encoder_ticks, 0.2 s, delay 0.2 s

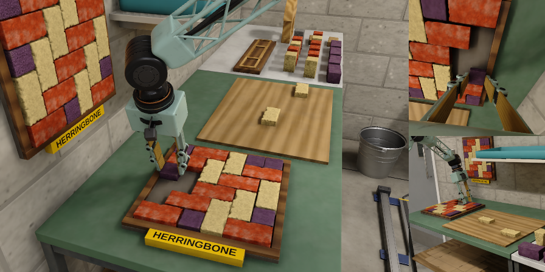R joints -14 53 73 -20 59 113, 957 128 54, 2 -31 -95, 100 5 0, 51. Torso joints 29. Base. Camera 621 846 622, 27 -81 -52, -95 -32 1
1888,2646,2884,1815,2722,3328,51,29,0,0,2048

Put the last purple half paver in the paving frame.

1888,2646,2884,1815,2722,3329,66,29,0,0,2048
